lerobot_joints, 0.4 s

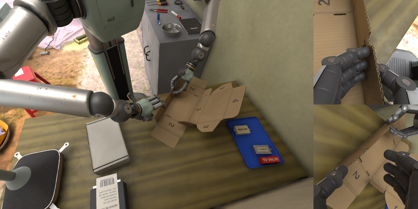R joints 78 59 -97 111 -41 17 57, 475 -107 108, 0 71 -71, 9 70 71, 59, tips 0 -39 145, 23 37 147, 0 37 147, -23 38 147. L joints 73 57 -104 114 -33 8 146, 431 91 45, 0 -69 -73, -99 -8 7, 0, tips 0 12 145, 23 -3 145, 0 -4 146, -23 -6 145. Torso joints 743. Base. Camera 732 -359 674, -40 40 -82, 69 73 2
{"right_j1.pos": 77.7, "right_j2.pos": 58.8, "right_j3.pos": -97.0, "right_j4.pos": 110.8, "right_j5.pos": -40.6, "right_j6.pos": 16.8, "right_j7.pos": 57.4, "right_grip.pos": 47, "right_thumb_x.pos": 0.0, "right_thumb_y.pos": -39.2, "right_thumb_z.pos": 145.0, "right_index_x.pos": 23.0, "right_index_y.pos": 37.4, "right_index_z.pos": 146.9, "right_middle_x.pos": 0.0, "right_middle_y.pos": 37.4, "right_middle_z.pos": 146.8, "right_ring_x.pos": -23.0, "right_ring_y.pos": 37.7, "right_ring_z.pos": 146.7, "left_j1.pos": 73.3, "left_j2.pos": 57.3, "left_j3.pos": -104.2, "left_j4.pos": 113.9, "left_j5.pos": -33.0, "left_j6.pos": 7.8, "left_j7.pos": 146.0, "left_grip.pos": 0, "left_thumb_x.pos": 0.0, "left_thumb_y.pos": 12.2, "left_thumb_z.pos": 144.6, "left_index_x.pos": 23.0, "left_index_y.pos": -2.7, "left_index_z.pos": 145.2, "left_middle_x.pos": 0.0, "left_middle_y.pos": -4.2, "left_middle_z.pos": 145.7, "left_ring_x.pos": -23.0, "left_ring_y.pos": -5.9, "left_ring_z.pos": 144.8, "t1.pos": 743.1, "forward.pos": 0.0, "left.pos": 0.0, "turn_left.pos": 0.0}

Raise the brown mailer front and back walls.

{"right_j1.pos": 72.8, "right_j2.pos": 57.3, "right_j3.pos": -96.9, "right_j4.pos": 112.4, "right_j5.pos": -38.2, "right_j6.pos": 12.0, "right_j7.pos": 64.4, "right_grip.pos": 47, "right_thumb_x.pos": 0.0, "right_thumb_y.pos": -38.8, "right_thumb_z.pos": 145.3, "right_index_x.pos": 23.0, "right_index_y.pos": 37.7, "right_index_z.pos": 146.9, "right_middle_x.pos": 0.0, "right_middle_y.pos": 37.7, "right_middle_z.pos": 146.8, "right_ring_x.pos": -23.0, "right_ring_y.pos": 37.7, "right_ring_z.pos": 146.7, "left_j1.pos": 72.9, "left_j2.pos": 56.8, "left_j3.pos": -104.5, "left_j4.pos": 113.2, "left_j5.pos": -32.9, "left_j6.pos": 8.3, "left_j7.pos": 145.7, "left_grip.pos": 0, "left_thumb_x.pos": 0.0, "left_thumb_y.pos": -10.1, "left_thumb_z.pos": 132.5, "left_index_x.pos": 23.0, "left_index_y.pos": 1.2, "left_index_z.pos": 143.3, "left_middle_x.pos": 0.0, "left_middle_y.pos": 7.8, "left_middle_z.pos": 140.6, "left_ring_x.pos": -23.0, "left_ring_y.pos": 4.1, "left_ring_z.pos": 140.8, "t1.pos": 742.5, "forward.pos": 0.1, "left.pos": -0.1, "turn_left.pos": 0.0}
